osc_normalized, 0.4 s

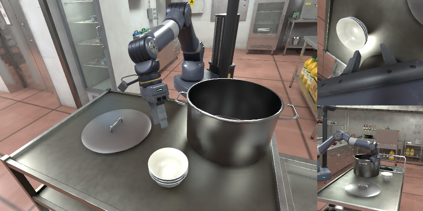R 490 524 1035, -4 36 -93, 8 -93 -36, 50. Camera 635 944 1363, -28 -81 -51, -93 36 -6

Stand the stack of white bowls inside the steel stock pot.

[0.141, 0.198, -0.199, 0.034, 0.000, 0.013, 0.09]
